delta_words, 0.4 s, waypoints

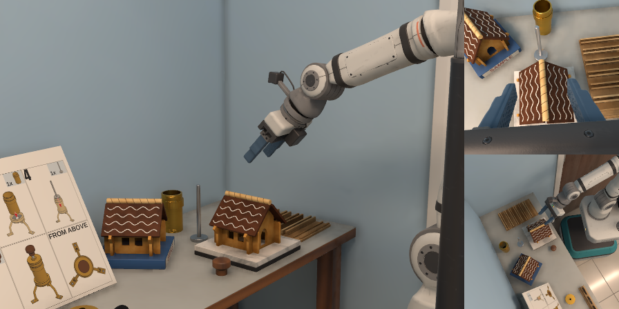R 57 336 1477, -54 73 42, 61 0 79, 60. Camera 568, 0 22 97, 100 1 0

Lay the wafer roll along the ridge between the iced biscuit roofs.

done
